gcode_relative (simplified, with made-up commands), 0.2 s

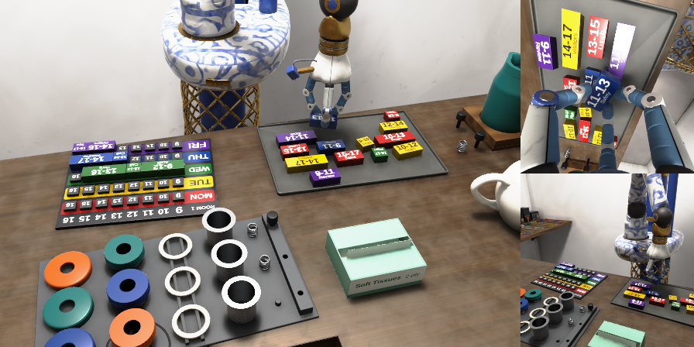R 360 290 80, 9 -1 -100, -99 9 -9, 29, tips 0 -33 145, 16 9 145, -14 9 146. Base. Camera 1272 171 706, -75 -2 -66, -4 100 1

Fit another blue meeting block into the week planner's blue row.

G91 G1 X19.8 Y-21.3 Z5.3 A0.2 B-0.1 C-21.0 S25.8
